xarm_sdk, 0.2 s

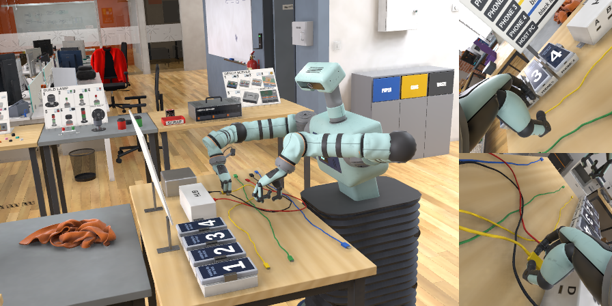R 543 -22 40, -1 -14 -99, -3 99 -14, 5, tips 15 27 90, 15 51 92, 5 38 53. L 504 333 131, 0 0 -100, -100 1 0, 15, tips 14 -20 90, 14 -58 92, 5 -37 62. Base. Camera 978 1626 696, -26 -93 -28, -96 28 -5
right.set_servo_cartesian([543.4, -21.7, 40.1, -171.9, -0.5, -178.3])
right.set_gripper_position(54)
right.move_thumb(14.9, 26.6, 90.4)
right.move_index(15.0, 50.8, 91.7)
right.move_middle(5.4, 37.9, 52.8)
left.set_servo_cartesian([503.9, 333.1, 130.7, -180.0, 0.1, -90.4])
left.set_gripper_position(153)
left.move_thumb(14.3, -20.3, 90.4)
left.move_index(14.0, -58.3, 91.8)
left.move_middle(5.3, -36.5, 62.2)
base.move(0.0, 0.0, 0.0)

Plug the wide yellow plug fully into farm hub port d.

right.set_servo_cartesian([544.6, -22.5, 37.3, -172.0, -0.3, -178.4])
right.set_gripper_position(0)
right.move_thumb(16.8, 43.7, 81.1)
right.move_index(18.2, 35.6, 82.3)
right.move_middle(5.4, 37.9, 52.7)
left.set_servo_cartesian([503.7, 333.3, 130.8, -180.0, 0.1, -90.4])
left.set_gripper_position(155)
left.move_thumb(14.4, -20.7, 91.3)
left.move_index(13.9, -58.4, 91.7)
left.move_middle(5.3, -36.5, 62.3)
base.move(0.2, 0.0, 0.0)
